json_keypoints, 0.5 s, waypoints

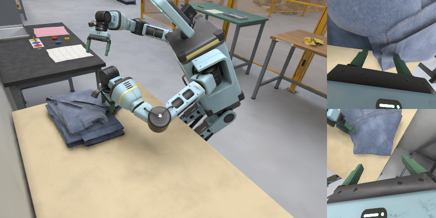R 619 -159 245, 24 51 -83, 91 -42 1, 110. L 569 159 78, 12 -22 -97, 47 -84 25, 72. Base. Camera 501 1120 750, -19 -79 -59, -98 19 6
{"right": {"points": [589.7, -219.8, 343.8, 560.0, -131.4, 244.3, 677.7, -186.2, 245.0]}, "left": {"points": [554.3, 185.4, 194.0, 590.8, 120.2, 89.4, 546.9, 198.2, 66.3]}, "base": [0.0, 0.0, 0.000]}

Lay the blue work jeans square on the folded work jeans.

{"left": {"points": [566.4, 161.4, 188.5, 591.3, 114.3, 73.0, 552.1, 188.7, 65.1]}, "base": [0.2, 0.0, 0.000]}
